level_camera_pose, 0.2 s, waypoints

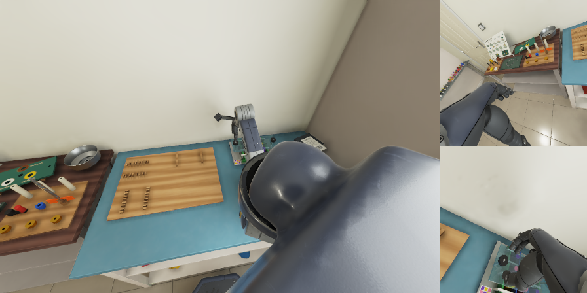R 79 536 637, 0 100 1, 2 -1 100, 43, tips 15 18 124, 24 76 125, 6 75 125, -10 40 66, -22 39 60. L -497 318 -193, 0 100 0, 79 0 -62, 96, tips 15 12 123, 21 -106 124, 4 -106 125, -13 -107 122, -28 -104 102. Base. Head -52 44. Camera 692, 0 70 72, 100 0 0
R520634409500600501502499600043t500500500i500500500m500500500r500500500l500500500 L376580202500600500579500438096t500500500i500500500m500500500r500500500l500500500 B500500500 E500500

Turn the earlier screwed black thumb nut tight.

R515626394500600500502500600042l500499499
